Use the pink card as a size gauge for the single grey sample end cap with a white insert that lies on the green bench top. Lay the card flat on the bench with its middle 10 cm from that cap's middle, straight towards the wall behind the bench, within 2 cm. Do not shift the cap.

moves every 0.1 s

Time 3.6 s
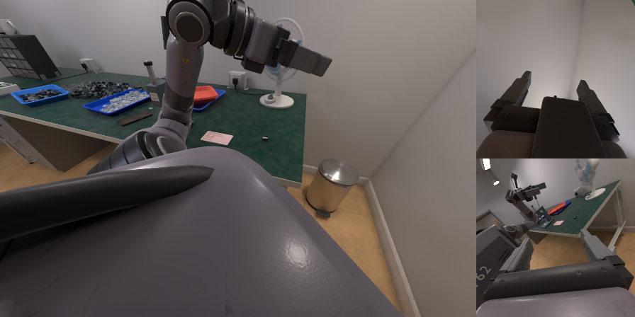C542 R584542262450506586582535545094e581592176 L536518342593529521481492598094e455561359

hold
L498503503501500501500
L494507508503501503500
L486515517506503507500
L478524527509504511500
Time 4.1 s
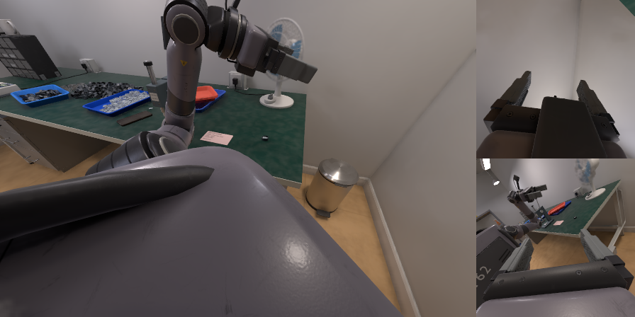C542 R584542262450506586582535545094e581592176 L532522347592534520485484597094e457566358

L474530534512505513500
L474531535513505514500e486522486
L474531535513504514500e471513485
L473531534513504514500e468509484
L473531534513505514500e473507485
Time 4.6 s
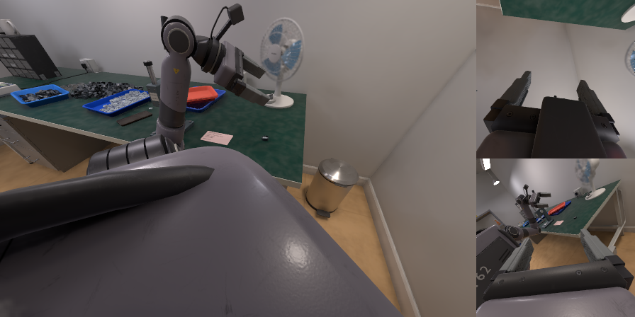C542 R584542262450506586582535545094e581592176 L518539366583551523500459591094e449578350

L474531533513505514500e475505485
L474531533513504514500e476503485
L474532533513504514500e482505486
L475533532513505514500
L476533531513505514500
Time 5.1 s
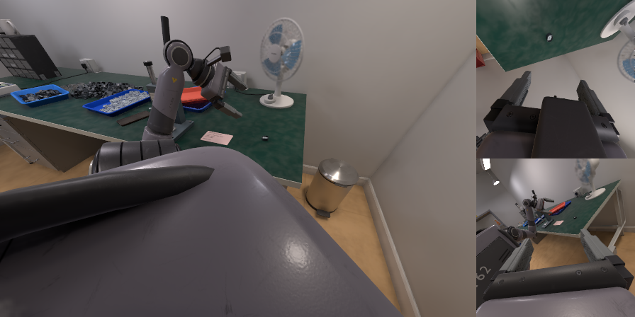C542 R584542262450506586582535545094e581592176 L506554383572563529518443580094e438582342

L476533531513504514500
L475535531513504514500
L475536531513505514500
L476536530513505514500
L478535527512504513500
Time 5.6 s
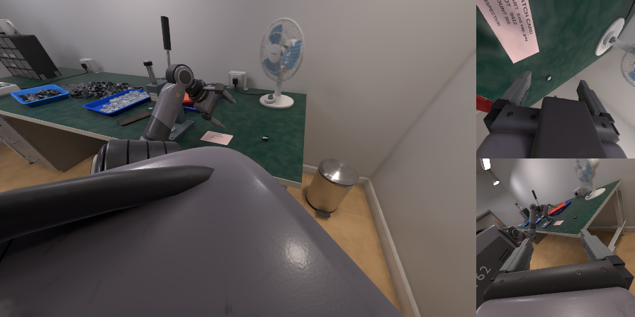C542 R584542262450506586582535545094e581592176 L492575401556572541543432560094e433585335

L481532523511503512500
L485525517508503509500
L491517511505502506500
L496509506503501503500
hold
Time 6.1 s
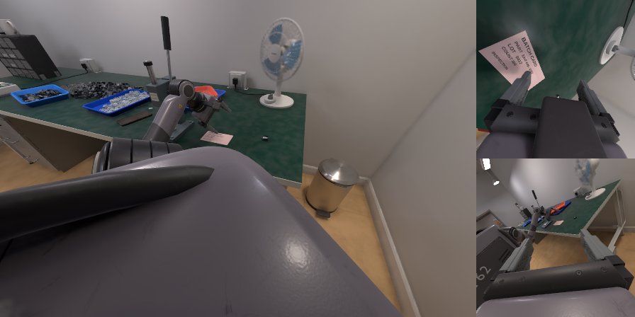C542 R584542262450506586582535545094e581592176 L486585408549573547553432550094e430587331

hold
L500500500
hold
L500502500
L500508502
L500515503
L501518503
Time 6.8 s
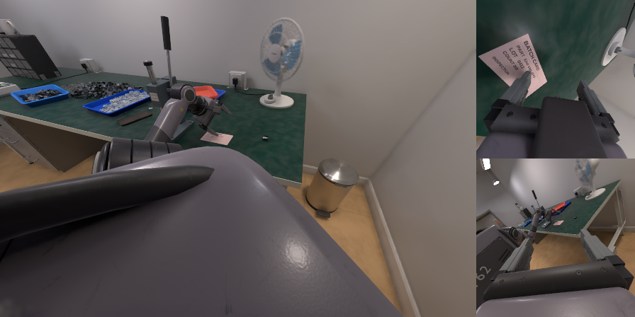C542 R584542262450506586582535545094e581592176 L486590409549573547553432550094e430588330

L501517502
L500513501
L500510501
hold
L501509502
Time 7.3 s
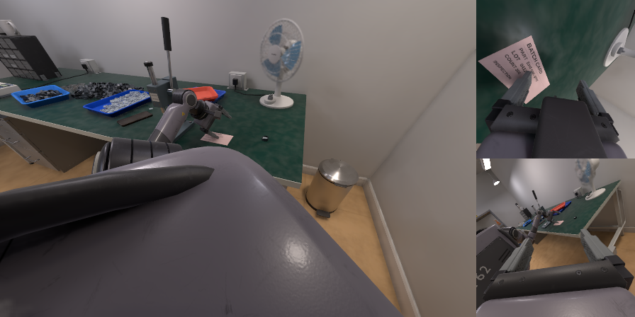C542 R584542263450506586582535545094e581592176 L486592410549573547553432550092e430589329

L504509504
L510508507
L520508514
L529508519502500497500
L532507521
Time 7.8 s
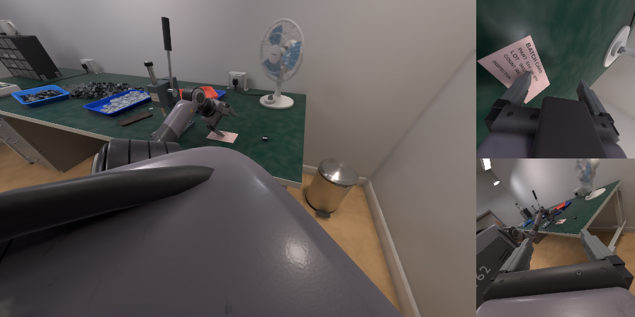C542 R584542263450506586582535545094e581592176 L494592414549574547554433550093e433587334

L533508522
L533508522
L533508521502500497500
L534508521
L535507521
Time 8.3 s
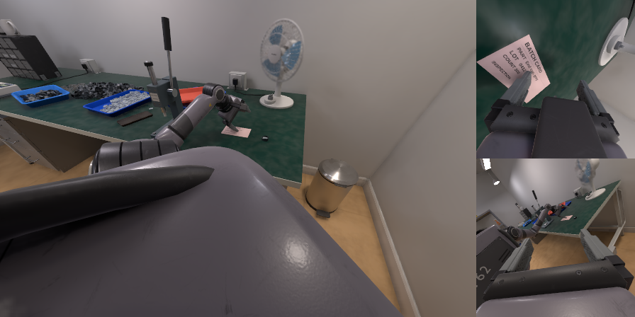C542 R584542263450506586582535545094e581592176 L510592424549573547554432550093e440580345

L535507520502500496500
L535507518
L535507515
L536508512502499497500
L538508509
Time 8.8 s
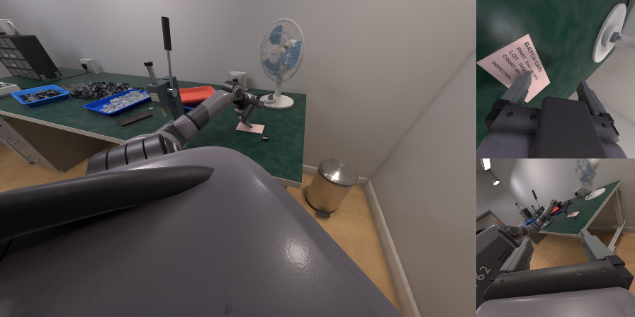C542 R584542263450506586582535545094e582592176 L526592431550571549552430549093e450573354

L539508504
L540508501
L539507497501500496500
L536507495
L531508494501500497500
